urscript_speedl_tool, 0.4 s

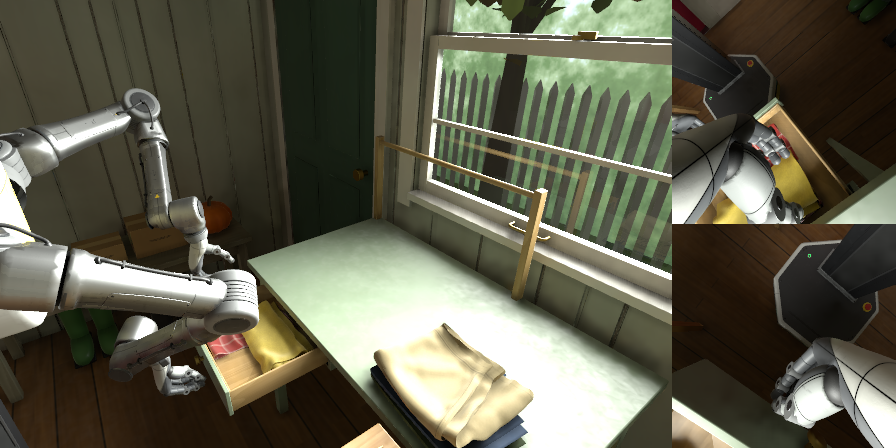R -388 872 774, 68 56 47, -46 83 -32, 0, tips 18 46 134, 25 57 136, 6 55 134, -11 56 131. L -368 696 1045, 61 71 36, 60 -71 37, 59, tips 12 -13 134, 25 -88 135, 7 -89 136, -11 -89 131. Base. Camera 1598, -1 46 89, 100 2 0

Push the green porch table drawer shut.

speedl(in_tool([0.003, -0.026, 0.057, 0.14, -0.01, 0.00]), a=5) # right
rq_move(255) # right
set_thumb([0.000, 0.000, 0.000]) # right
set_index([0.002, 0.003, 0.000]) # right
set_middle([0.000, 0.000, 0.000]) # right
set_ring([0.000, 0.000, 0.000]) # right
speedl(in_tool([0.000, 0.000, 0.000, 0.00, 0.00, 0.00]), a=5) # left
rq_move(110) # left
set_thumb([0.000, 0.000, 0.000]) # left
set_index([0.000, 0.000, 0.000]) # left
set_middle([0.000, 0.000, 0.000]) # left
set_ring([0.000, 0.000, 0.000]) # left
set_base([0.000, 0.000, 0.000])
